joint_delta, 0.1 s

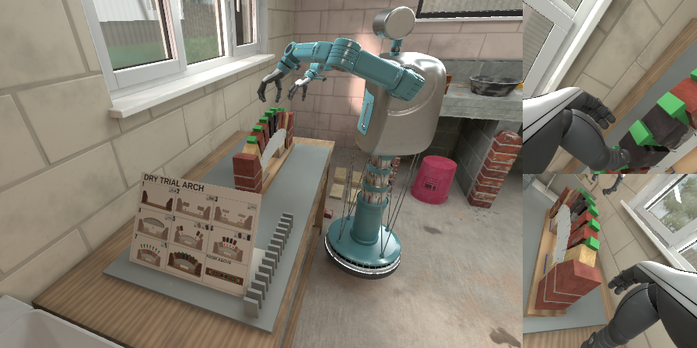R joints 83 81 -81 119 83 -39 -2, 475 -301 294, 22 6 -97, 75 62 21, 88, tips 15 -5 125, 21 99 126, 4 98 125. L joints 121 24 -108 86 79 -69 51, 589 119 393, 2 18 -98, -98 18 2, 46, tips 15 -16 124, 21 -77 126, 4 -77 125. Torso joints 365. Base. Camera 446 1346 709, 14 -85 -50, -99 -15 -2

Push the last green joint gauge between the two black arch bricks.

R501500501501500498501499t500500500i500500500m500500500 L544566487573515486523525t500515500i500485500m500485500 B500500500
